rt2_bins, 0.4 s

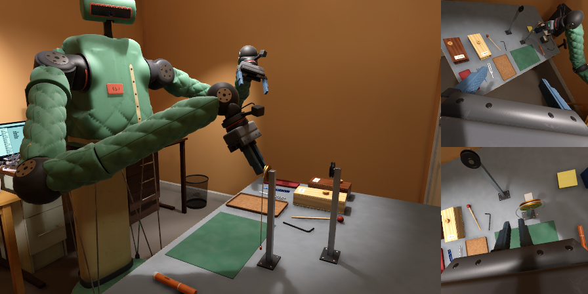R 887 -76 240, 50 15 -85, 18 -98 -7, 17. L 578 348 435, 52 -53 -67, -50 -82 27, 110. Camera 1287 -721 467, -62 75 -22, 77 64 0

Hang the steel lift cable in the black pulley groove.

0 146 129 97 128 128 128 215 128 128 128 128 128 128 0
